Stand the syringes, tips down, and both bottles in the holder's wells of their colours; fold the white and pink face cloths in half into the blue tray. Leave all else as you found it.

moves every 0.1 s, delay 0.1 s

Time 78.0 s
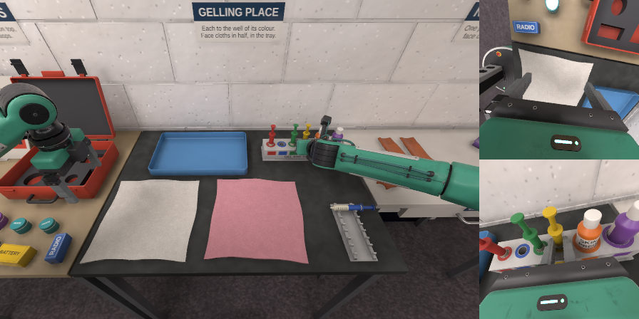C545 R562632410501550586600500499016e631582302 L404609340500600500501500600110e347582271 E500544

hold
hold
hold
hold
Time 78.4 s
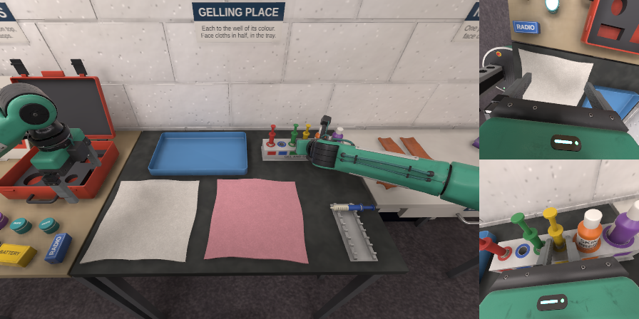C545 R562632410501550586600500499027e631582302 L403609340500600500501500600110e347582271 E500544

R501496494
R501493488
R502491482499502502500
R504491478497504504500
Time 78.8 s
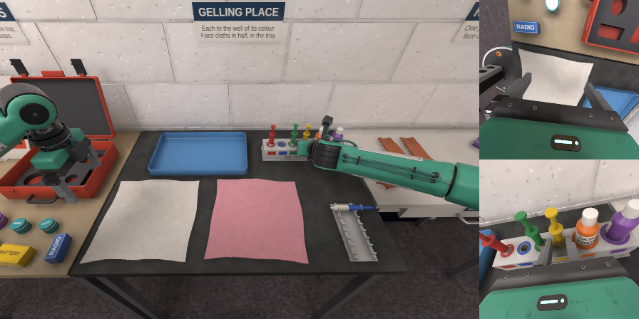C545 R562630406501550586600500499027e632581301 L404609340500600500501500600110e347582271 E500544

R506494477493507506500
R509498478491509509500
R510501480490510510500
R511503480489511511500
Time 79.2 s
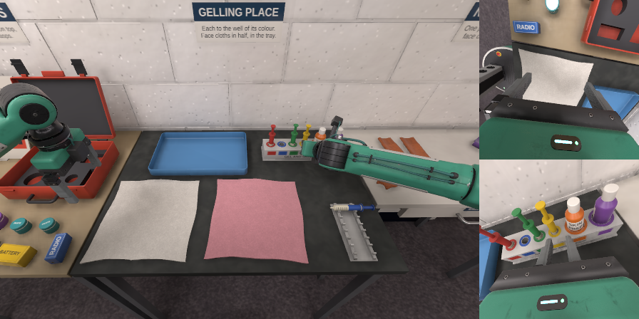C545 R565629397504559580599511487027e636579297 L403609340500600500501500600110e347582271 E500544

R510502480489511511500
R510502480489511511500
R510502481488511511500
R509503480488511511500
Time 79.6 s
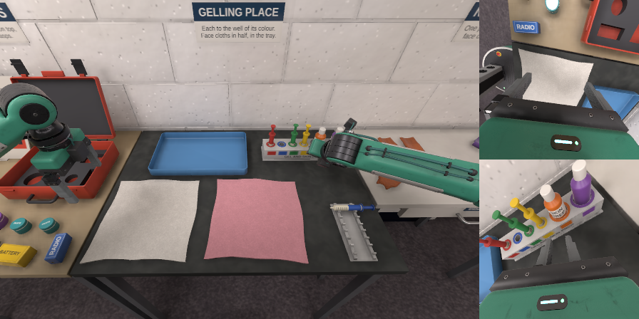C545 R569630389505572569592523469027e639578294 L403609340500600500501500600110e347582271 E500544

R509502480489511511500
R509502480489511511500
R510501480489511511500
R509501480489511511500
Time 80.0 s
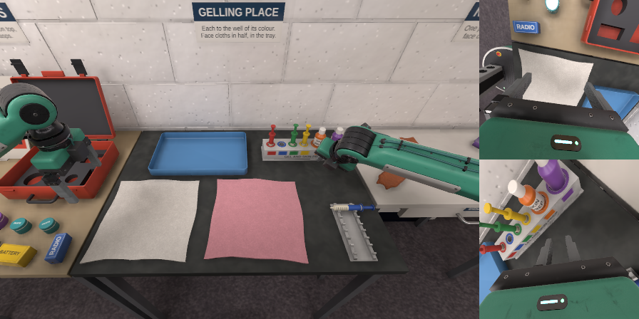C545 R573631381502583555581531450027e643577290 L403609340500600500501500600110e347582271 E500544

R508501480489511511500
R508501480488511510503
R508501479488511510500
R509501479489511511500
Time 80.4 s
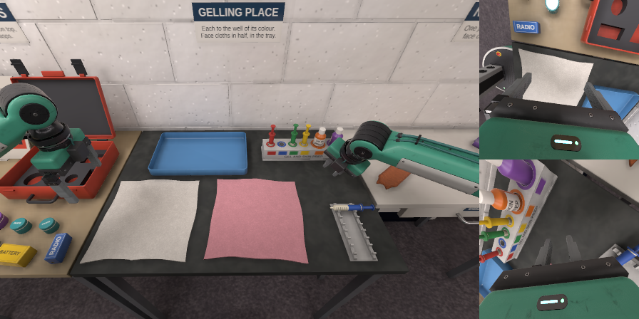C545 R576632372496591541565533432030e646576285 L403609340500600500501500600110e347582271 E500544

R508501480489511511500
R508501480489511511500e507495489
R508501480489511511500
R508500480489511511500
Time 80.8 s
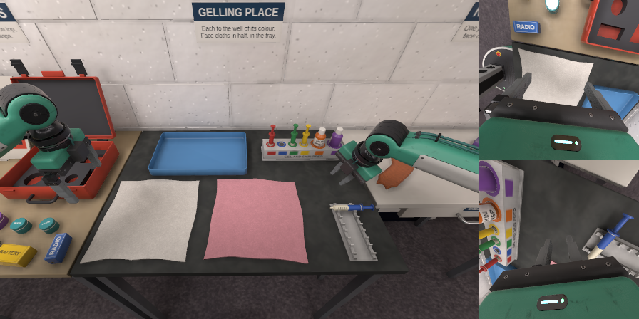C545 R580633364485595527547531417030e649575279 L403609340500600500501500600110e347582271 E500544

R507500480489511511500
R507500481489511511500
R508499481489511511500
R507499480489511511500
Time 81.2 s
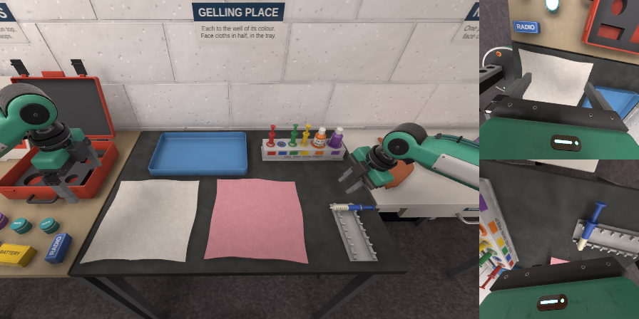C545 R583633355473595515528523407030e653574273 L403609340500600500501500600110e347582271 E500544

R507499480489511511500
R507499480489511511500
R507499482489510511500
R506499484490509510500
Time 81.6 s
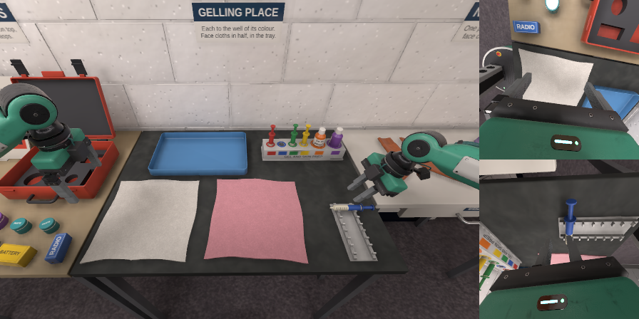C545 R586633347459591505509510401030e656573265 L403609340500600500501500600110e347582271 E500544

R505499487492507507500
R503499491495505505500
R501499495
hold
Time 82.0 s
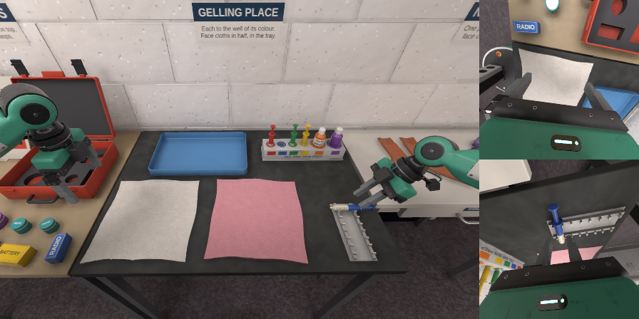C545 R588633343450587501499500400030e658572260 L403609340500600500501500600110e347582271 E500544

hold
hold
R497504499
R495508499
R492513499
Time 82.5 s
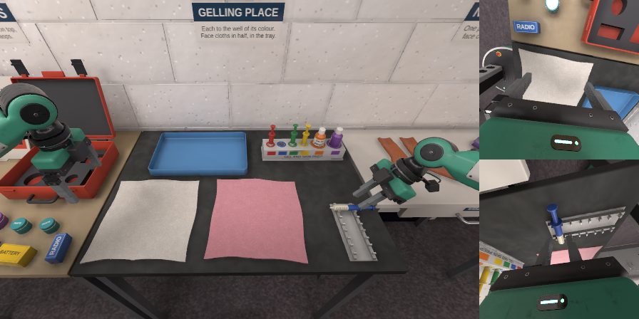C545 R587635343450587501499500400030e658572260 L403609340500600500501500600110e347582271 E500544

R490515499
R490515499
R492512499
R495508499
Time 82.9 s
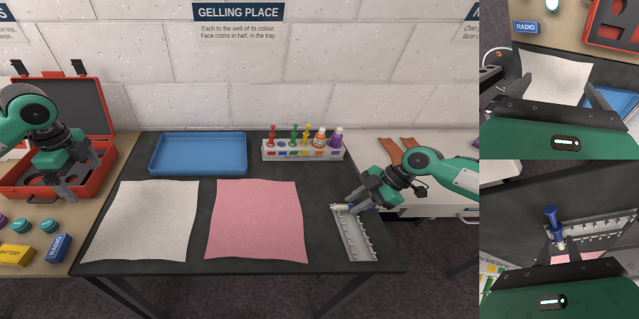C545 R583641343450587501499500400030e657575262 L403609340500600500501500600110e347582271 E500544

R497505499
hold
hold
R500500499500500500495
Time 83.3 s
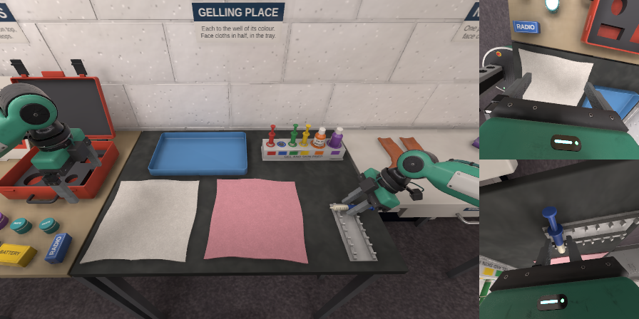C545 R582643343450587501499500400030e656576263 L403609340500600500501500600110e347582271 E500544

hold
R499499499500500500495
hold
R500499500500500500495
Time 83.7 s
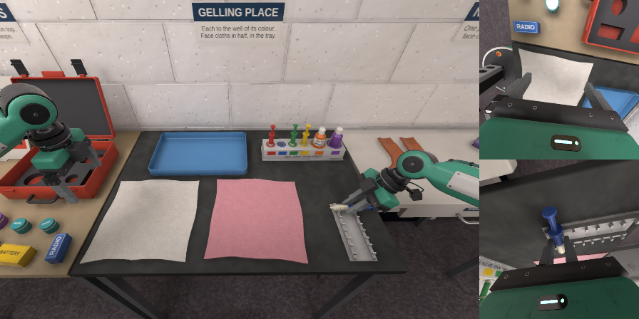C545 R582643343450587501499500400020e656576263 L403609340500600500501500600110e347582271 E500544

hold
R500499499500500500495
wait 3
R500496500
R499491501501499499500
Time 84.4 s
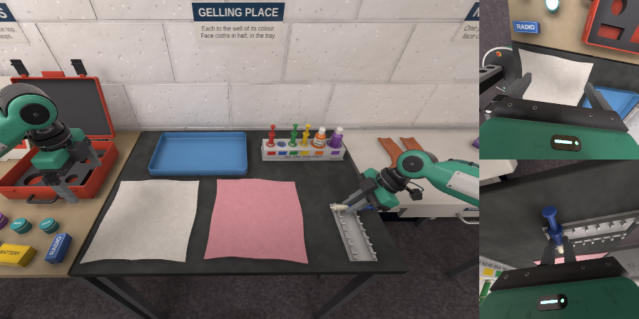C545 R582643343450587500499500400016e656576263 L403609340500600500501500600110e347582271 E500544

R497487504504496497500
R495485507506494494500
R493484511508492492500e495496515
R491486514510490490500e494496518
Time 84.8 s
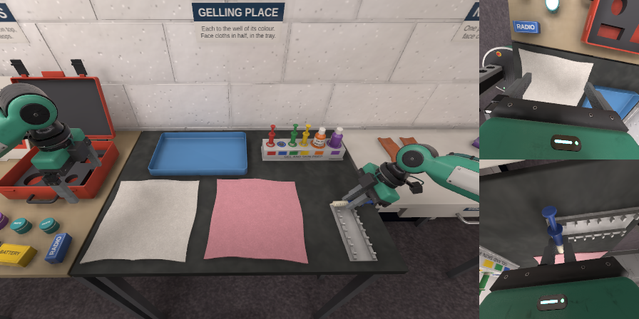C545 R581638345454589502504505400016e656575265 L403609340500600500501500600110e347582271 E500544

R490488516511490489500
R489490516511490489500
R489491517511489490500
R488491518511489490500
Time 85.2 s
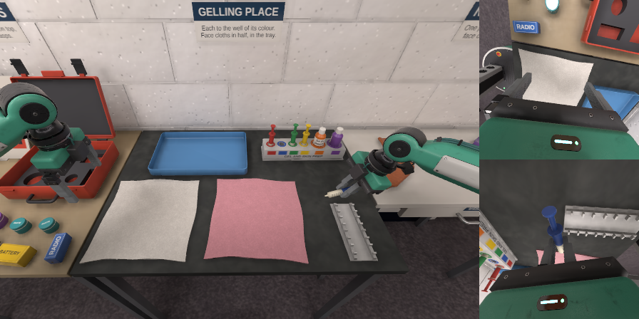C545 R577633351467594510521518404016e653574273 L403608340500600500501500600110e347582271 E500544

R488492518511489489500
R488492518511490489500
R488493518511490489500
R488493518511489490505
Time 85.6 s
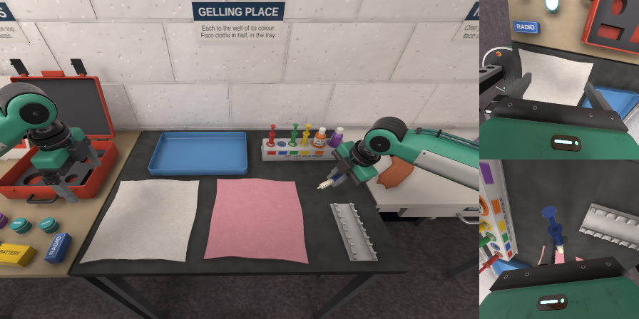C545 R572630360480596521540527412016e648574281 L403608340500600500501500600110e347582271 E500544

R488492518511489490500
R488491518511490489500
R488491519511490489500
R488492519511489490500
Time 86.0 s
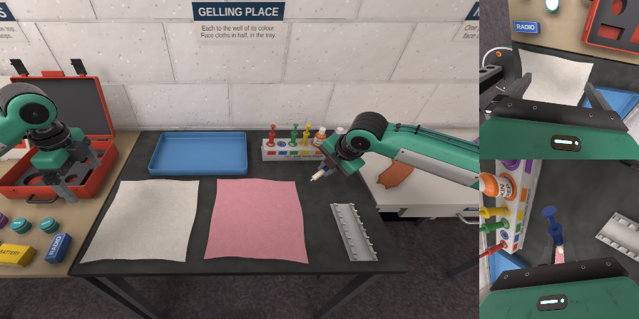C545 R566627368491594534558533425016e643574289 L403608340500600500501500600110e347582271 E500544

R488492518511489490500
R487492518511489490500e486496517
R487492519511490489500
R487492519511490489500
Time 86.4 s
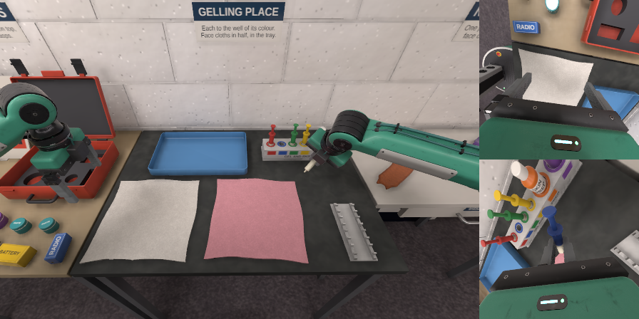C545 R561624376499588548574533441016e638573296 L403609340500600500501500600110e347582271 E500544

R487492519511489490500
R487491518511489490500
R486492518511489490500
R486492518511489490500
